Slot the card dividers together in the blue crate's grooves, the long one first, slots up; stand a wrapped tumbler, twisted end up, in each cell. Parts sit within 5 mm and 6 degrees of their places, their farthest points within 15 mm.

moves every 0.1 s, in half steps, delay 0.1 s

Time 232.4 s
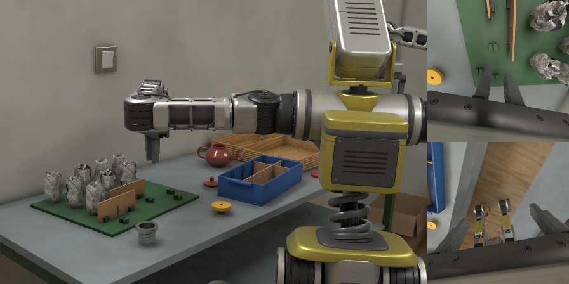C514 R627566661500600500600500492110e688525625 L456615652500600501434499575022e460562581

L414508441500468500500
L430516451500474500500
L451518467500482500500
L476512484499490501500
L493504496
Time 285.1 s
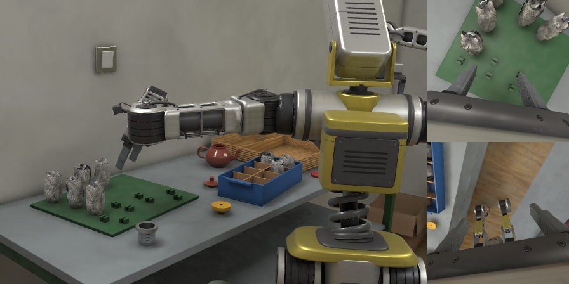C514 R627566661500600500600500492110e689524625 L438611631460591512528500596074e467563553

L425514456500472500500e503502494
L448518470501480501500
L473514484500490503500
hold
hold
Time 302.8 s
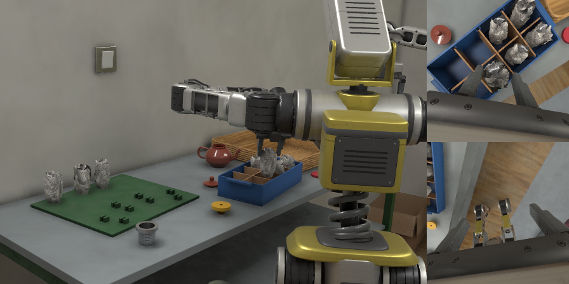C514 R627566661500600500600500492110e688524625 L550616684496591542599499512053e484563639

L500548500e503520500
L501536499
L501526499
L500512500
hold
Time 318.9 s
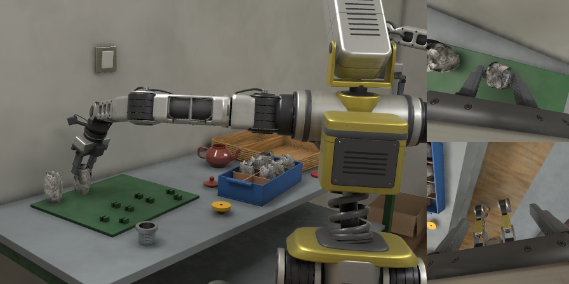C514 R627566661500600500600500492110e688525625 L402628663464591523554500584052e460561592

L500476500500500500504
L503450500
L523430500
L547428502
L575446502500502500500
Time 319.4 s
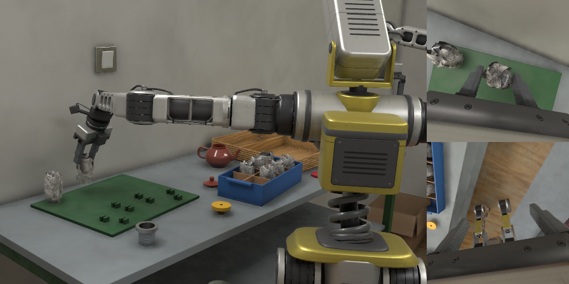C514 R627566661500600500600500492110e688525625 L405617663464591523554500584052e460560589

L596468504
L606484505499502499500
L609490505
L610494504500502497500e500500486
L610494504501502499500e500504492
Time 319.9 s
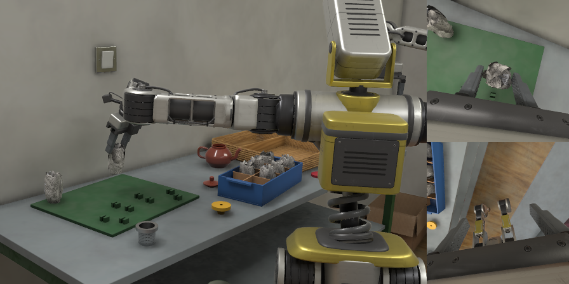C514 R627566661500600500600500492110e688525625 L431610664465591523555500583052e460558580

L609492505500502500500e500504503
L609492505499504499500
L610494506
L610494504
L610492504500502500500
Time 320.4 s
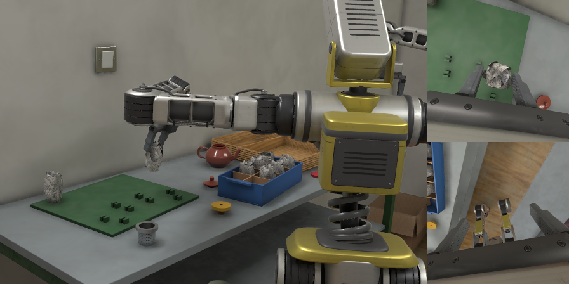C514 R627566661500600500600500492110e688525625 L460607665465591524557500582052e460558581

L609490505
L609492505499502499500
L609492505499502499500
L609492505
L607492504500502500500e519506588
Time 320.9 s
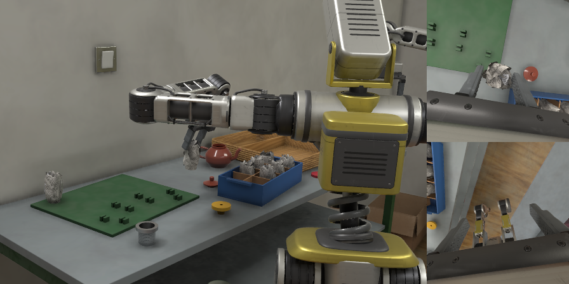C514 R627566661500600500600500492110e688525624 L490605666466591525558500581052e460560596

Re500496500 L607492504e528502594
L609492505500504500500e537500601
L609494505e546502601
Re501500499 L607496504499502499500e559488599
L607502504500502497500e567470591
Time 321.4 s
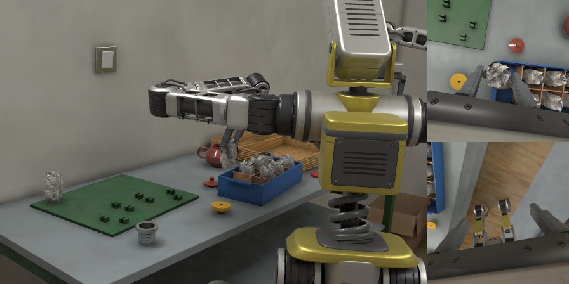C514 R627566661500600500600500492110e688525624 L519603667466591526560500580052e470561622

L602512504e573464583
L576524503e558470558
L547530502e539480534
L521520502
hold
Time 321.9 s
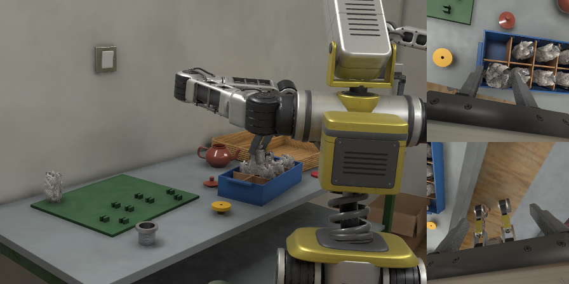C514 R627566661500600500600500492110e688524624 L539608667467591526561500579052e486554641

L501500499500502500500
hold
L500504500
L500520500
L499540499499500501500
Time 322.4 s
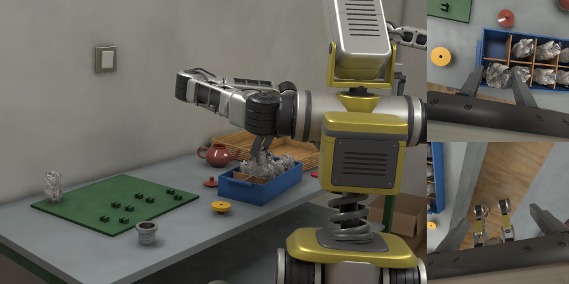C514 R627566661500600500600500492110e688525624 L540609667467591526562500579052e487554641

L499558499
L500568500
L500562500
L500548500
L500534500
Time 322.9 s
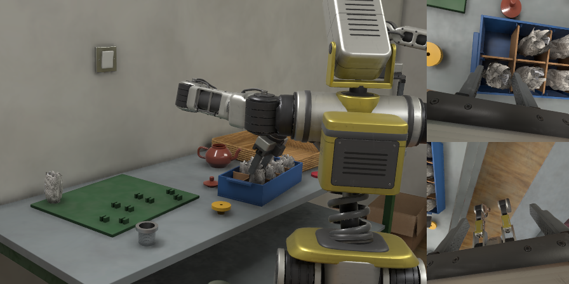C514 R627566661500600500600500492110e688525624 L539625667466591525561501579052e487561642

L500524500
L501514499e506502503
Le503492503
L500502500500500500500
hold
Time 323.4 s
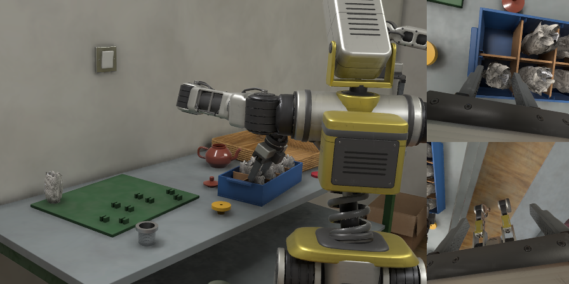C514 R627566660500600500600500492110e688524624 L539629667466590526561500579052e488563643

L500502500500500500511
hold
hold
hold
hold
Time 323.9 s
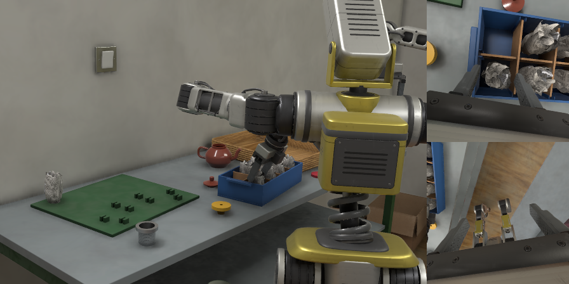C514 R627566661500600500600500492110e688525624 L539629667466590526561500579063e489563643

L500500500
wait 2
L500476500
L497448500
L484422498
L466414494500498500511
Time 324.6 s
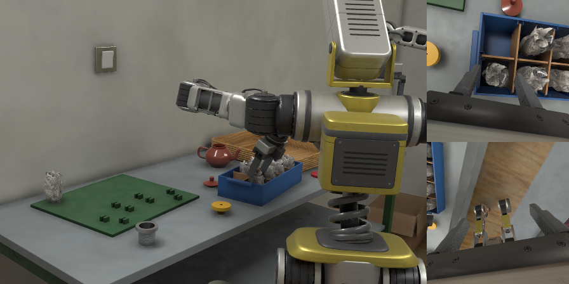C514 R627566661500600500600500492110e688524624 L539624667466590526562500579063e488561643

L434438487500496500500
L404468482500494500500
L390490482500494500500
L388498481500494500500
L388500481499494501500
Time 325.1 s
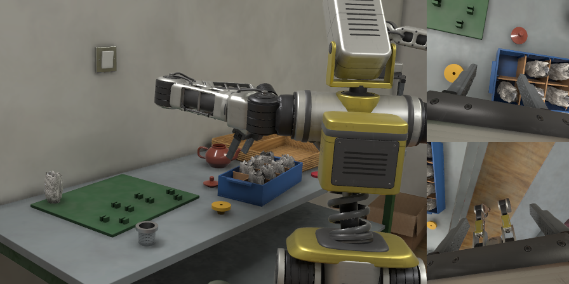C514 R627566661500600500600500492110e688525624 L520610664466591525559500581074e471557624

L388500481
L388502481500496500500
L388502481500494500500
L388500481500494500500
L388500481501494501500
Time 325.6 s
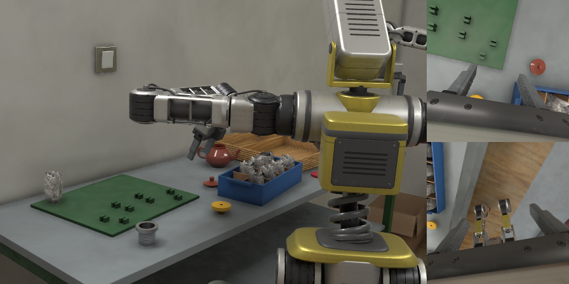C514 R627566661500600500600500492110e688525624 L490611659465591523555500584074e460561593

L388502481500494503500e503516421
L388502481499494501500e506520435
L388500481500494500500
L390500479500494500500
L390500479
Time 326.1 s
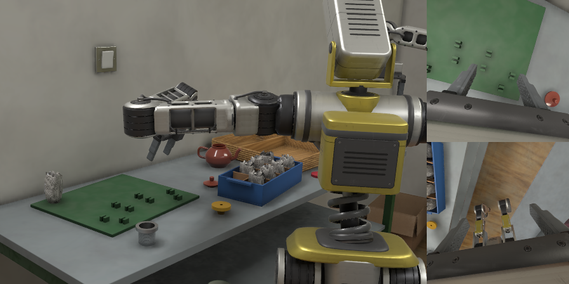C514 R627566661500600500600500492110e688524624 L459611654464591521550500587074e461564573

L390500482501496501500
L388502481501494501500e504508484
L388500481500494500500
L390500482499494501500
L390500482500494503500
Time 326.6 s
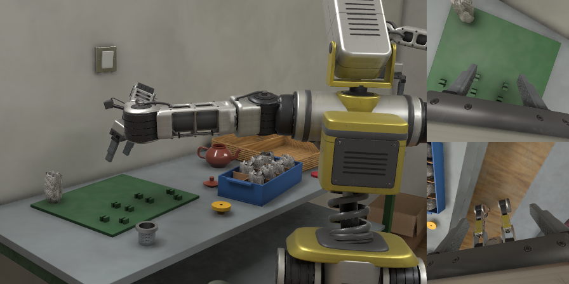C514 R627566661500600500600500492110e688524624 L429611648463591519546500589074e462565567

L390500482501494501500
L390502482e494502531
L391506484500496500500e493502544
L395510485499494501500
L417516489
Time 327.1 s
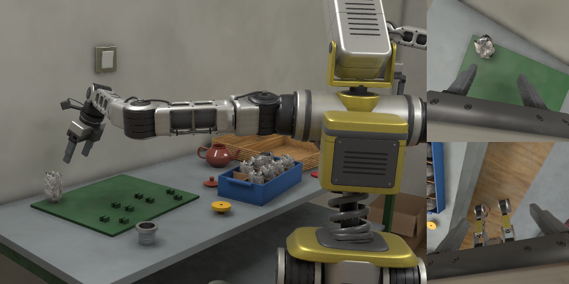C514 R627566661500600500600500492110e688524624 L399612643462591517542500591074e460564574

L442518492501498501500
L469512497501498501500
hold
hold
hold
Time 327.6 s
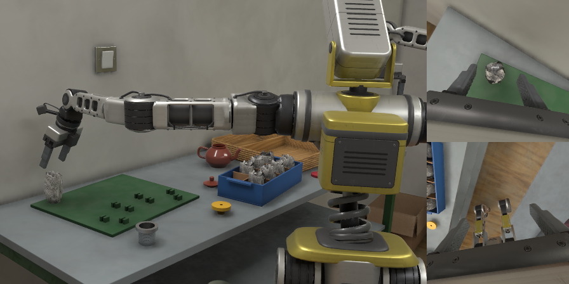C514 R627566661500600500600500492110e688524624 L385615641461591516539500592074e460563583

L500516500
L497532500
L497540500
L499540501
L500538500
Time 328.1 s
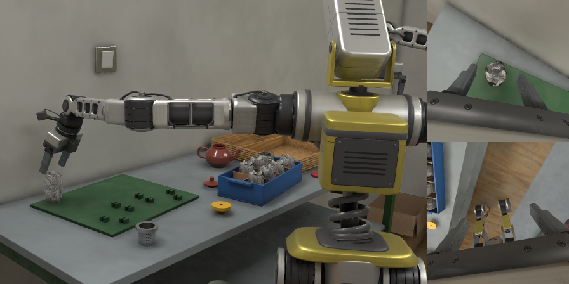C514 R627566661500600500600500492110e688524624 L385621641461591516539500592074e460563584

L500534500
L500520500
hold
hold
L500500500500500500474
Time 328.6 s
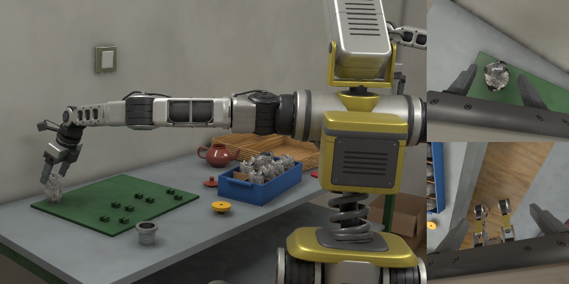C514 R627566661500600500600500492110e688524624 L385628641461591516539500592074e460563586

L500500500
hold
hold
L500500500500500500494
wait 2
L500476500
L507454501
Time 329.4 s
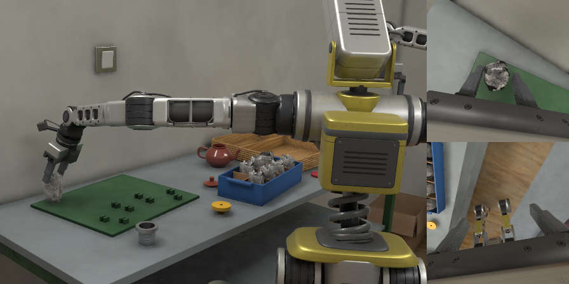C514 R627566661500600500600500492110e688524624 L385627641461591516539501592052e460563586

L535442510500502500500
L566444516500504500500e503510449
L589458522500506500500e505512448
L600476528500508500500e505506459
L606488528500508500500e504502468
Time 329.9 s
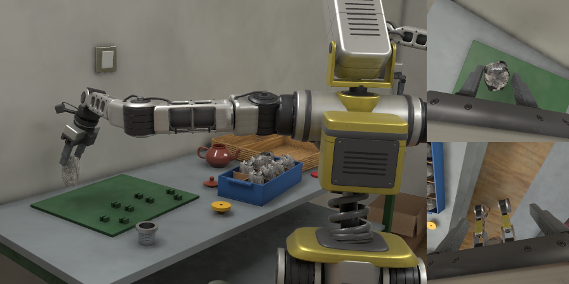C514 R627566661500600500600500492110e688524624 L400614645461590518542500591052e460564575

L607490529501508499500e504504476
L607490529500508497500e503502486
L607490529499508499500e500500500
L610490529499508499500e499500507
L610490529500508497500
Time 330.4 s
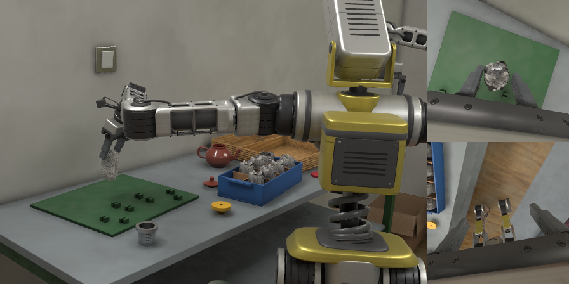C514 R627566661500600500600500492110e688524624 L428611652462590520549501587052e461565570

L607490529500508497500
L607490529500508500500
L607490529500508500500
L607490529499508499500
L607490529499508499500
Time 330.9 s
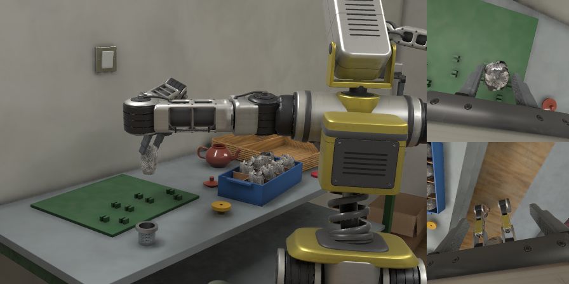C514 R627566661500600500600500492110e688525624 L457608660464590523555500584052e460563576

L607490529500508500500
L606488528501508499500
L606488528501508499500
L606488528499508499500
Re500498500 L604488529499508499500e519480593
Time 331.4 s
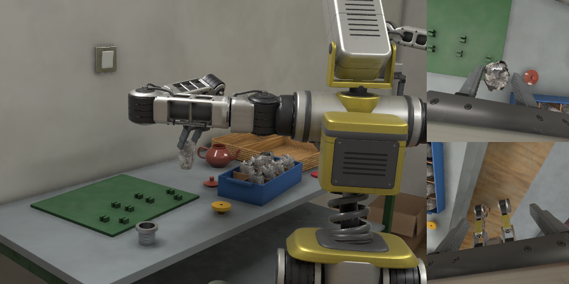C514 R627566661500600500600500492110e688525624 L486605667466590526561500579052e460560594

L604490529500508500500e529472595
L606492528500508500500e536474596
L606502528500508500500
L600510528500508500500
L576522520
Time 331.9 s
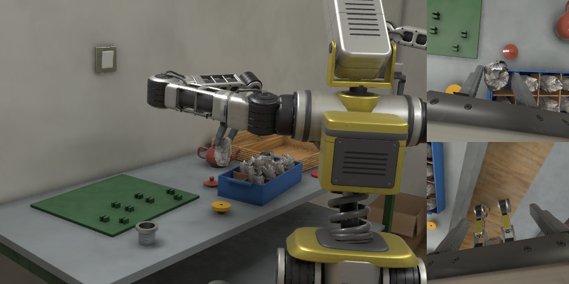C514 R627566661500600500600500492110e688524624 L515604675468590528566501575052e469555620

L547528513501504499500
L521522504
hold
L500500500
hold
hold
